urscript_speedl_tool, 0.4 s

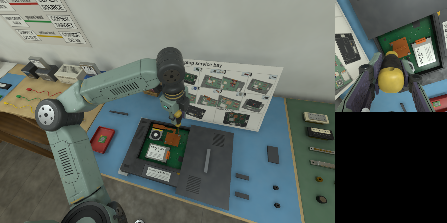R -23 495 298, 0 100 0, -62 0 -79, 31. Base. Camera 1562, -10 83 55, 99 12 0

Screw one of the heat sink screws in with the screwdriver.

speedl(in_tool([-0.004, -0.005, 0.000, 0.00, 0.00, -1.05]), a=5)
rq_move(254)
set_base([0.000, 0.000, 0.000])
